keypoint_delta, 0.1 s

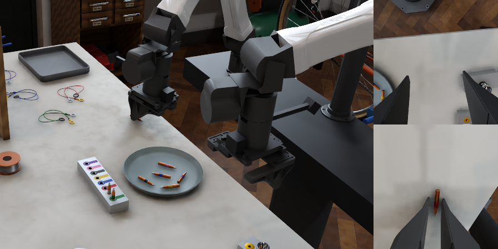R -56 673 1131, -7 100 3, 61 2 79, 17. L 206 573 795, 4 100 5, 58 1 -81, 75. Camera 686, 6 52 85, 99 -11 0

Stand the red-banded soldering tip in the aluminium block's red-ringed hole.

R522502483467493534461492527 L500500500
